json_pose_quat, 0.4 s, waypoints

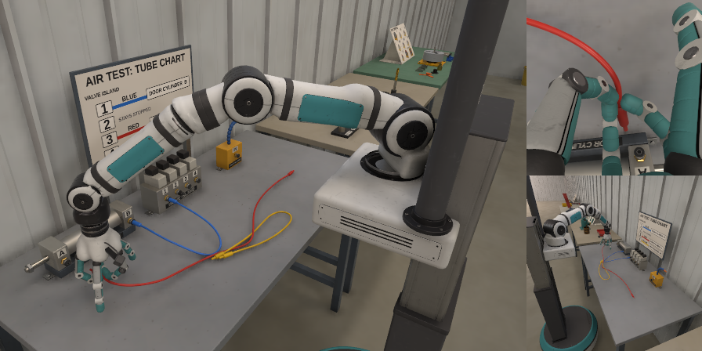R 598 441 53, 0 0 -100, 91 41 0, 2, tips 0 -6 133, 88 -29 146, 10 11 134, -7 1 134, -87 -29 146. Base. Camera -104 882 771, 44 -75 -49, -85 -52 3
{"arm": {"position": [0.598, 0.441, 0.053], "rotation": [0.001, 0.545, 0.838, -0.002], "gripper": 0.002, "thumb": [0.000, -0.006, 0.133], "index": [0.088, -0.029, 0.146], "middle": [0.010, 0.011, 0.134], "ring": [-0.007, 0.001, 0.134], "little": [-0.087, -0.029, 0.146]}, "base": [0.000, 0.000, 0.000]}

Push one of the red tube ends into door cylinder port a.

{"arm": {"position": [0.602, 0.443, 0.051], "rotation": [0.001, 0.545, 0.838, -0.001], "gripper": 0.000, "thumb": [0.000, 0.003, 0.125], "index": [0.088, -0.028, 0.145], "middle": [0.002, 0.003, 0.126], "ring": [0.004, -0.005, 0.127], "little": [-0.088, -0.029, 0.146]}}
